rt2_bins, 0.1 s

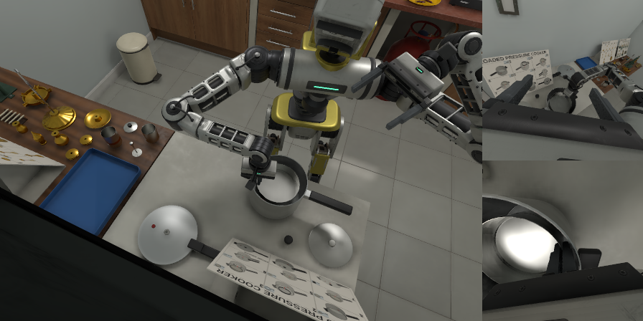R 328 -164 100, 0 0 -100, 3 -100 0, 3. L 286 72 498, 54 -72 -43, -80 -61 3, 110. Base. Camera 744 -163 941, -50 -7 -86, -17 99 2

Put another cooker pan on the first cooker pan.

0 128 128 128 128 128 128 213 128 128 128 128 128 128 0 128 128 128
